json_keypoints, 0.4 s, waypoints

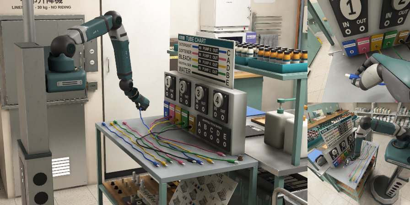R 561 294 102, 11 71 -69, 84 -44 -31, 3, tips 16 34 124, 16 59 125, 6 45 62. Camera -388 -2023 707, 40 89 -22, 91 -41 0
{"arm": {"points": [546.9, 208.4, 185.8, 550.9, 298.8, 106.1, 570.4, 288.5, 98.8], "thumb": [16.2, 33.7, 124.1], "index": [16.2, 58.6, 125.3], "middle": [6.4, 45.1, 62.3]}}

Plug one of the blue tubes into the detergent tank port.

{"arm": {"points": [532.2, 203.2, 189.5, 561.5, 303.5, 129.7, 570.0, 291.2, 116.4], "thumb": [18.1, 49.9, 118.7], "index": [18.7, 43.2, 119.5], "middle": [6.3, 45.1, 62.6]}}
